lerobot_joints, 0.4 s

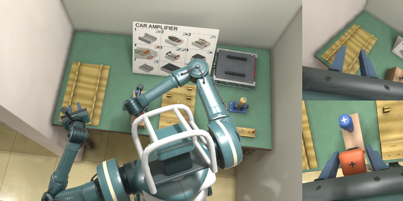R joints 89 7 -98 108 -112 94 125, 396 16 193, 34 -14 -93, -40 -92 -1, 58. L joints 9 53 -5 141 -149 81 41, 453 287 282, 81 -1 -58, -1 -100 0, 30. Torso joints 466. Base. Camera -93 105 1539, 34 -11 -93, -35 -94 -2
{"right_j1.pos": 89.0, "right_j2.pos": 7.5, "right_j3.pos": -98.5, "right_j4.pos": 107.9, "right_j5.pos": -111.8, "right_j6.pos": 94.4, "right_j7.pos": 125.1, "right_grip.pos": 52, "left_j1.pos": 9.4, "left_j2.pos": 53.0, "left_j3.pos": -5.2, "left_j4.pos": 140.5, "left_j5.pos": -149.3, "left_j6.pos": 80.7, "left_j7.pos": 41.0, "left_grip.pos": 27, "t1.pos": 466.4, "forward.pos": 0.0, "left.pos": 0.0, "turn_left.pos": 0.0}

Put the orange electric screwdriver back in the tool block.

{"right_j1.pos": 94.5, "right_j2.pos": 7.9, "right_j3.pos": -91.9, "right_j4.pos": 108.4, "right_j5.pos": -104.6, "right_j6.pos": 99.3, "right_j7.pos": 123.0, "right_grip.pos": 52, "left_j1.pos": 9.5, "left_j2.pos": 53.0, "left_j3.pos": -5.2, "left_j4.pos": 140.5, "left_j5.pos": -149.3, "left_j6.pos": 80.8, "left_j7.pos": 41.0, "left_grip.pos": 27, "t1.pos": 466.3, "forward.pos": 0.0, "left.pos": 0.1, "turn_left.pos": 0.0}
